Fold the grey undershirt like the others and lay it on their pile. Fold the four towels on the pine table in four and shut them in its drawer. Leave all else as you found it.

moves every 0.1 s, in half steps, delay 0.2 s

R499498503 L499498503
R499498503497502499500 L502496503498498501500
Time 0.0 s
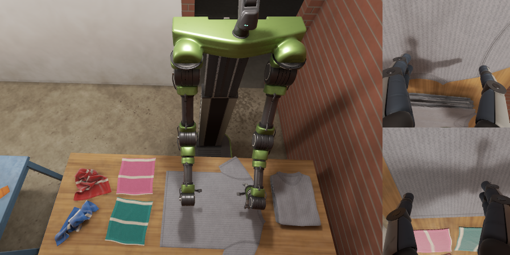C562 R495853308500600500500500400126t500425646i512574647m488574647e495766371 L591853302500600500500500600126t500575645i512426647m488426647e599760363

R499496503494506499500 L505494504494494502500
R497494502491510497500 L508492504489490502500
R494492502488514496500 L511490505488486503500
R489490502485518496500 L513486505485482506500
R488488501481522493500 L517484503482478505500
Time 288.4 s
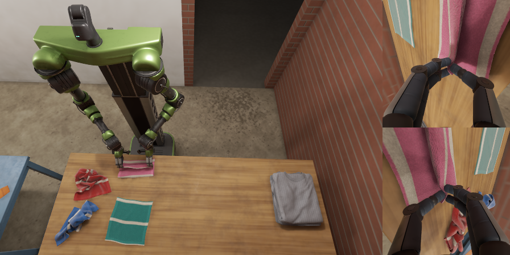C562 R371865358501574433501433426000t500489644i512504647m488504646e320786447 L425865360501574433499567574000t500515643i512501645m488502645e473784450

R498524526493500500500 L497524531493500500500
R497516517 L499516520496500501500
R498508508497500499500 L500508510
hold
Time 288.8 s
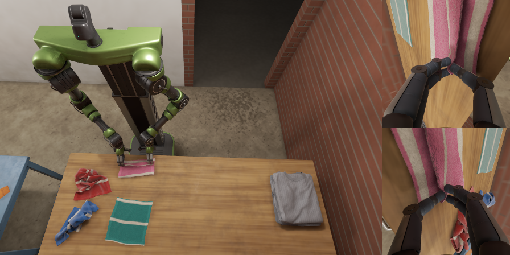C562 R371869363501570429501429430000t500489644i512504647m488504646e315785447 L425869366501570428499572570000t500515643i512501645m488502645e481782448

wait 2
Rt500524487 Li500516491m500517490
Rt500517492i500486492m500487493 Lt500485494i500508495m500508494
Rt500502498i500502497m500503498 Lt500496500i500493500m500492500
Rt500492501i500513499m500513500 Lt500504502i500482501m500480501
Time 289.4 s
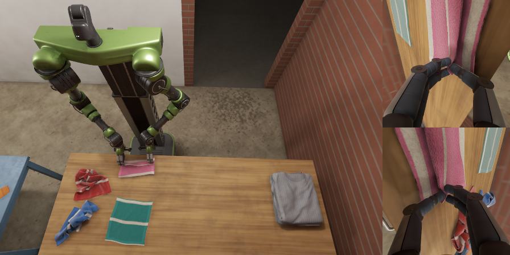C562 R371870364501569428501428431000t500489644i512504647m488504646e313785447 L425870367501569428499572569000t500515643i512500645m488502645e482782447

Rt500489502i500515500m500515500 Lt500507503i500481502m500479502
Rt500488503i500514501m500514501 Lt500508503i500484501m500482501
Rt500494501i500507500m500506500 Lt500504502i500493501m500492501
Rt500499500i500502500m500501500 Lt500501500m500499500
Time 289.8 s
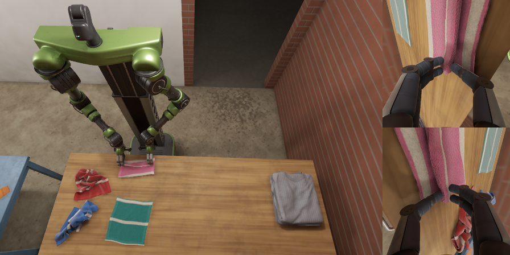C562 R371870364501569428501428431017t500482645i512516646m488516646e313785447 L425870367501569428499572569017t500519645i512484646m488484646e482782447

Li500501500
hold
Ri500499500
hold
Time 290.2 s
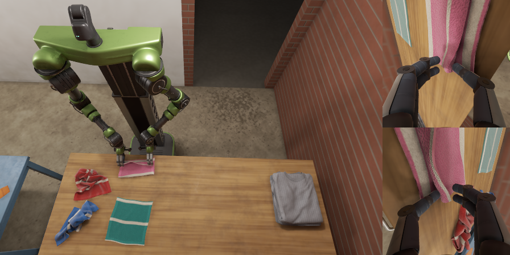C562 R371870364501569428501428431024t500479646i512520646m488520646e313785447 L425870367501569428499572569023t500521645i512480647m488480647e482782447

R499500503 L501500502
R499500513 L501500512
R499500527 L501500526
R499500542 L499498542
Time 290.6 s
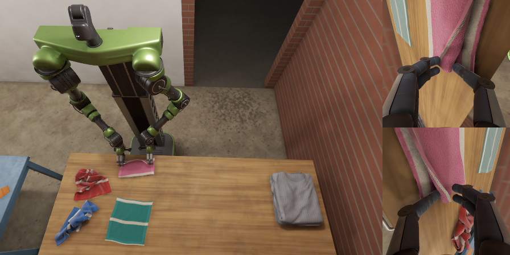C562 R371870364501569428501428431023t500479646i512519646m488519646e313785447 L425870367501569428499572569023t500521645i512481647m488481647e482782447

R499498552 L499498549
R499496552 L499496549
R498490547503500501500 L499490542502500499500
R500472536506500501500 L498472533504500499500
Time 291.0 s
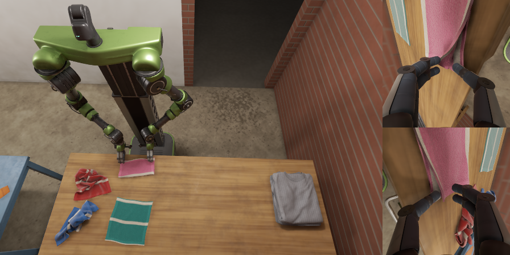C562 R370870371501569428501428431023t500479645i512519646m488519646e308783446 L425870374501569428499572569023t500521645i512481647m488481647e488781444

R500454529507500500500 L500454524507500500500
R501444516510500500500 L499442513510500500500
R501442504513500501500 L499442503513500501500
R500444493514500500500 L500444490514500500500
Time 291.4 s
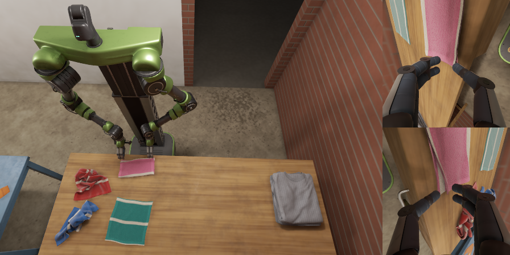C562 R370865377501571430501430429023t500479645i512519646m488519646e302781444 L425865379501571430499570571023t500521645i512481647m488481647e495778440

R500444483516500499500 L501446480516500499500
R500446476516500499500 L501446470516500499500
R500450468514500500500 L501448463514500500500
R501458466513500501500 L500458461513500501500
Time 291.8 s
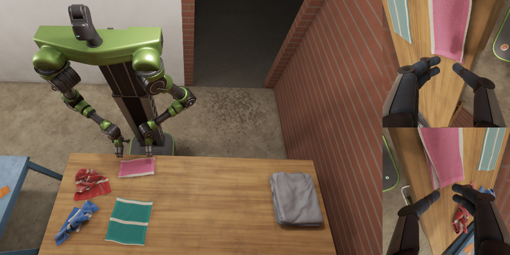C562 R371855376501577436501436423023t500479645i512519646m488519646e303780448 L425855378501577436499564577023t500521645i512481647m488481647e492777447

R500468468508500502500 L501468466510500500500
R500480478506500501500 L499482477
hold
hold
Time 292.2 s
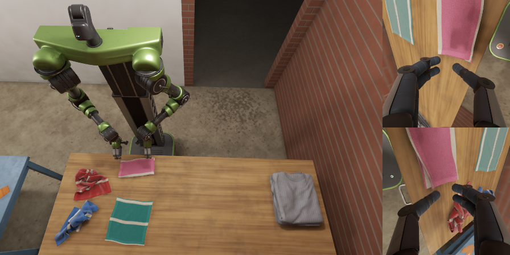C562 R371849371501582442501442418023t500479645i512519646m488519646e311783451 L425849372500582442499558582023t500521645i512481647m488481647e482780453

L500498500
hold
R500500500t500496500i500505500m500505500 L502498499t500504500i500495500m500495500
R493496493501496504500t500494500i500506500m500506500 L506496494501504497500t500506500i500494500m500494500
R484492487502492506500 L512492485501510494500t500505500
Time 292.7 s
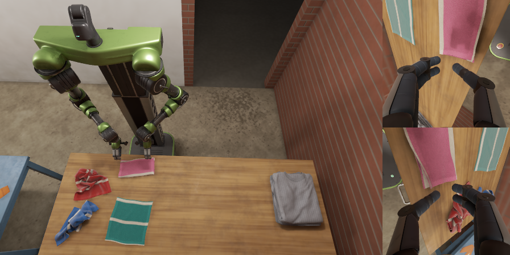C562 R371848370501582443501443418023t500479645i512519646m488519646e313783451 L425848371501582443499557582023t500521645i512481646m488481647e480780453

R475488481503488508500 L517488479502514492500
R468486478502486511500 L523486473502518489500
R462482473503482512500 L525482469504520488500
R459478468503478515500 L529480464504524485500
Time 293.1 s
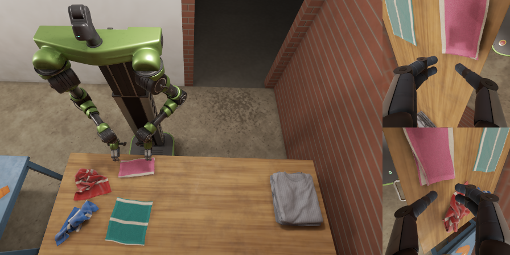C562 R368847368501583444507444418034t500474646i512525646m488525646e315783452 L427847369500582443506557582034t500526645i512475647m488475647e478781454

R454476464504476517500 L530476458503526483500
R450476462505474518500 L532476454504530481500
R448474458505472521500 L534472450505532479500
R446472457506468523500 L537472448506536477500
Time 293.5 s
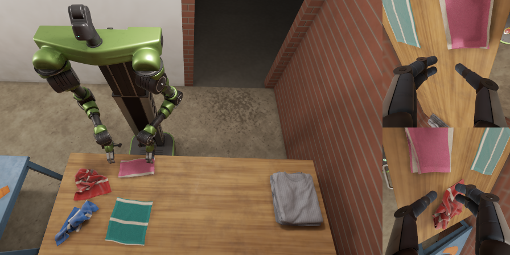C562 R361843363502584446523447418035t500474646i512525646m488525646e321784454 L431843362499584445522554581034t500526645i512475647m488475647e471783454

R447470454507466524500 L537470448506538477500
R447470454507464524500 L537470448508540476500
R451470453505464525500 L534470450506540474500
R458470456505464525500 L531470450506540474500
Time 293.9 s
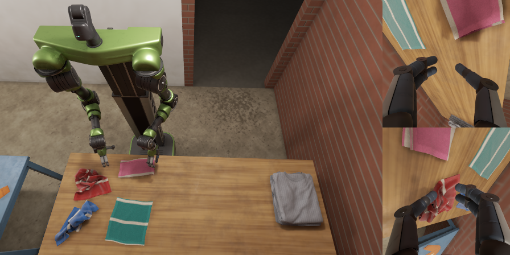C562 R351839355501586449544454423035t500474646i512525646m488525646e328787451 L437838354498586448546547576034t500526645i512475647m488475647e463786450

R465470456507464524500 L526472453505542475500
R470472460508462523500 L523472455506542477500
R475474459508460523500 L520474458507542478500
R477474462509458520500 L518474459508542480500
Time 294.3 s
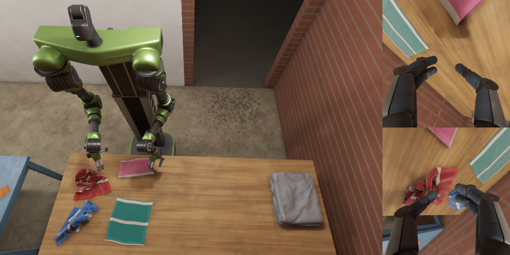C562 R344834347500588453566464434035t500474646i512525646m488525646e333789446 L443834345498588452569536563034t500526645i512475647m488475647e458789443

R480474463511456519500 L517474462509544482500
R481474465510456518500 L517474462509544482500
R481474465510456518500 L517474464509544482500
R482476466510456518500 L515476465509544482500
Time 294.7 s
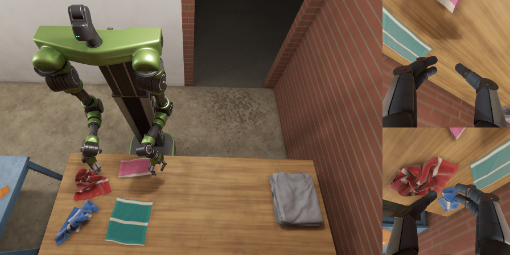C562 R340829341501591458584477451035t500474646i512525646m488525646e336790439 L446829338496591458586524545034t500526645i512475647m488475647e455790436

R485476467510456518500 L514476467509544482500
R486476468510456518500 L512476468509544482500
R489476469510456518500 L510476469509544482500
R490478471510456518500 L509478470509544482500
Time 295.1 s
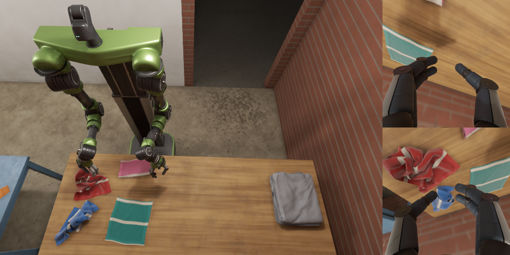C562 R337825335502593464596488474035t500474646i512525646m488525646e338791433 L448825332496593464597512521034t500526645i512475647m488475647e453791430

R491480470510456518500 L509480470509544482500
R494482470510456518500 L504482471509544482500
R497482471510456518500 L503482472508544483500
R500484471507456517500 L500484471504544485500
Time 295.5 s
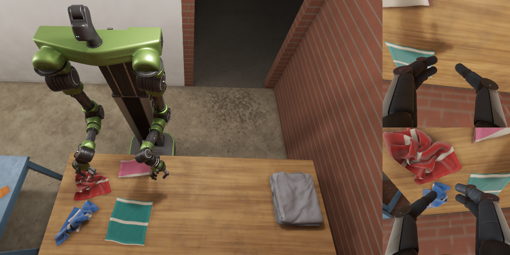C562 R336822329501596471600499499035t500474646i512525646m488525646e339792428 L450822326497596471600501496034t500526645i512475647m488475647e452792425

R504484471505454514500 L496484473503546486500
R508484473502454511500 L494484473501546487500
R513484472502454511500 L489484473501546487500
R515486473501454512500 L485486474499546488500
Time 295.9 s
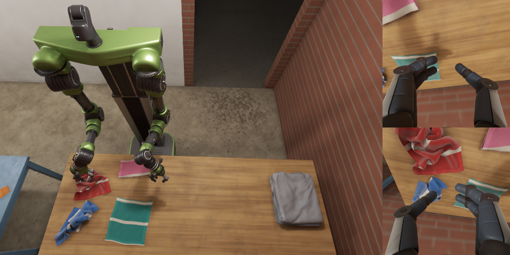C562 R336819324499597475596508526035t500474646i512525646m488525646e339792424 L450819321499597475595493469034t500526645i512475647m488475647e451792422

R520488472501452512500 L478486474499548488500
R523488473501452512500 L475486474500548490500
R528486474501452512500 L470486474500548490500
R531486474501454512500 L469488475500546490500
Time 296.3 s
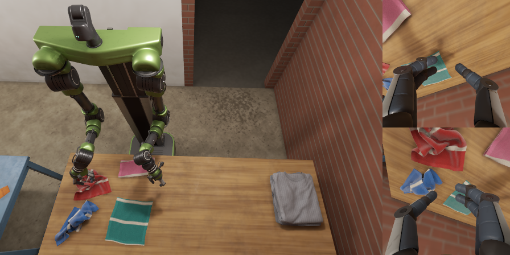C562 R338817319499597476585513551035t500474646i512525646m488525646e340792422 L447817316499597476582487444034t500526645i512475647m488475647e451792420

R535488474502454511500 L464488476499546488500
R536488475502454511500 L462488475499546488500
R539490476501454509500 L458490478500546490500
R540490478501454509500 L457490479502546489500
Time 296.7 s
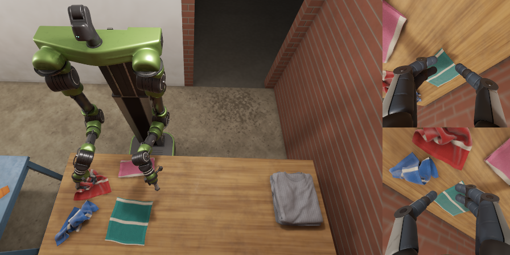C562 R344815314499597477566517573035t500474646i512525646m488525646e340792420 L442815312499597477563482424034t500526645i512475647m488475647e450792418

R540492478501458509500 L458492480500542490500
R540492480501460509500 L459492482502540492500
R538494484500464507500 L461494485500534493500
R536494485500468507500 L465494487501532494500
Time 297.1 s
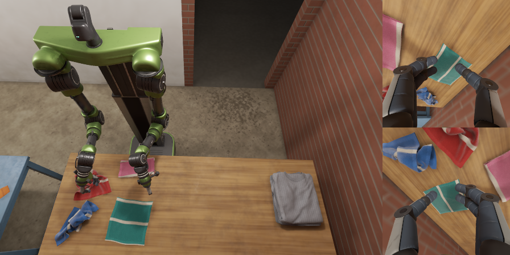C562 R351814310499598479544520588035t500474646i512525646m488525646e341792417 L434814308500598478539480410034t500526645i512475647m488475647e449792415

R531496489502472506500 L469494490501528494500
R528496488501476504500 L472496490501524494500
R525496490501480504500 L474496494499520496500
R522496493499484503500 L477498494499518496500
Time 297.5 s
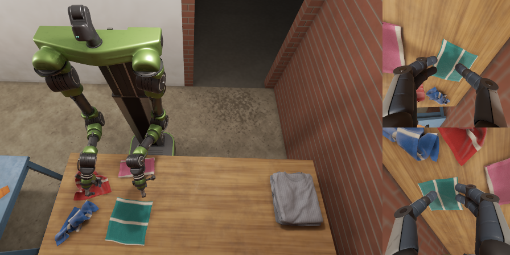C562 R357813307499598479526521594035t500474646i512525646m488525646e342792414 L428813305500598479521480404034t500526645i512475647m488475647e448792412

R515498497499488503500
R506498501500494500500
hold
hold
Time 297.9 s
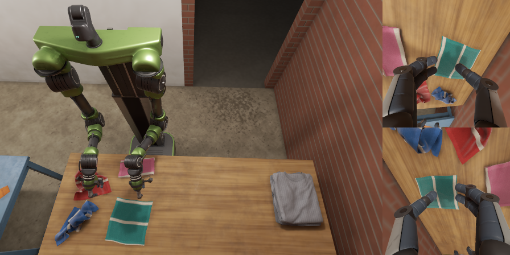C562 R360813306499598479517521596035t500474646i512525646m488525646e342792413 L425813304500598479512479403034t500526645i512475647m488475647e448792410

hold
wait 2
B503503498
B512511492
B524522483
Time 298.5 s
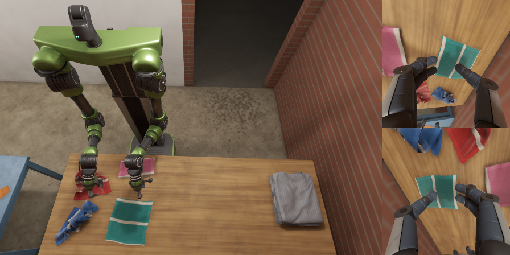C562 R360813306499598479517521596035t500474646i512525646m488525646e342792413 L425813304500598479512479403034t500526645i512475647m488475647e448792410

B534531477
B537534475
B534531477
B525523483
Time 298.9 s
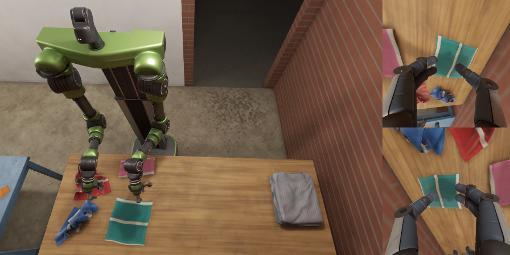C562 R361812300499598479521521596035t500474646i512525646m488525646e349792406 L426812296500598478508478403034t500526645i512475647m488475647e454792399

R492496510 B513511491
hold
hold
hold
